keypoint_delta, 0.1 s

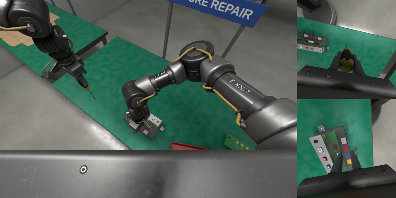R -41 654 211, 0 100 1, -59 0 -81, 25. L -301 454 354, 0 100 -1, -80 1 60, 32. Base. Head 0 60. Camera 1528, 0 87 50, 100 0 0

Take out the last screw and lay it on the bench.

R548496517500500498500500498 L500499500527501481475501520 B500500500
